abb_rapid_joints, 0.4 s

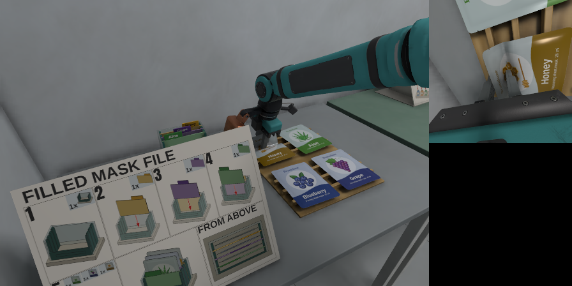R joints -21 7 109 -1 54 -86, 687 234 26, 17 5 -98, -94 -29 -18, 24. Camera -15 463 527, 82 -8 -56, -13 -99 -5
MoveAbsJ [-20.6,6.5,109.1,-0.7,54.0,-86.1], vmax, fine, tool0;
g_MoveTo 23.9;

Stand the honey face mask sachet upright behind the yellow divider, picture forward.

MoveAbsJ [-20.7,5.6,108.2,-0.7,55.8,-86.1], vmax, fine, tool0;
